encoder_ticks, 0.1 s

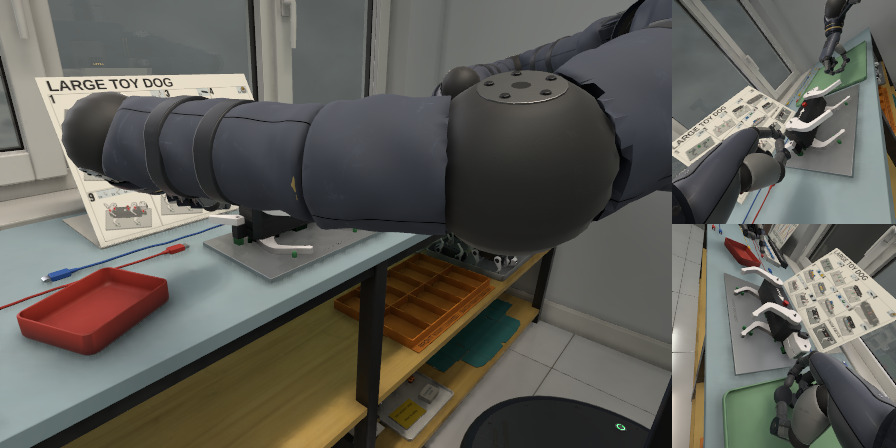R joints 66 61 -82 132 42 -65 57, 447 -168 782, 1 0 -100, 93 36 1, 12, tips 17 28 107, 17 65 108, 6 45 63, -10 43 56, -22 42 51. L joints 67 42 -65 57 128 -67 -77, 644 219 817, 9 -36 -93, -23 90 -38, 0, tips 33 -78 94, 29 -110 121, 6 -40 64, -10 -38 59, -22 -37 55. Torso joints 562. Base. Camera 337 670 1024, 27 -89 -37, -96 -29 2
2796,2747,1119,3552,2529,1310,2692,12,17,28,107,17,65,108,6,45,63,-10,43,56,-22,42,51,2815,2528,1309,2702,3502,1282,1174,0,33,-78,94,29,-110,121,6,-40,64,-10,-38,59,-22,-37,55,562,0,0,2048

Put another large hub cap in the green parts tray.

2749,2763,1079,3547,2445,1345,2730,0,18,37,103,19,57,104,7,45,63,-10,43,55,-21,41,52,2814,2526,1308,2699,3501,1283,1173,0,33,-79,95,29,-110,121,6,-40,64,-10,-38,59,-22,-38,55,564,0,0,2048
